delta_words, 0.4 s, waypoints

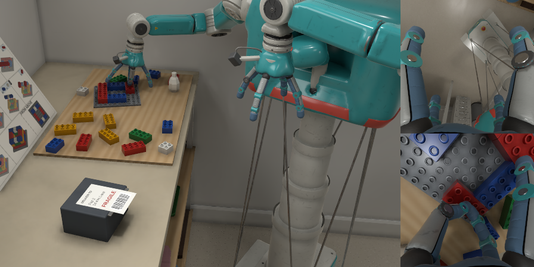R -228 695 1498, -17 99 -1, -19 -2 98, 0, tips 0 -1 122, 79 0 121, 0 5 121, -76 0 122. L 168 451 891, 0 100 0, -83 0 56, 126, tips 0 73 123, 73 0 123, 0 -73 123, -73 0 123. Base. Camera 1541, 2 51 86, 100 -4 0

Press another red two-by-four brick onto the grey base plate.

R left 1 up 3 tipright 1t500494499i511500493m500501499r488500493 L left 5 away 1 tipaway 0 B501500500
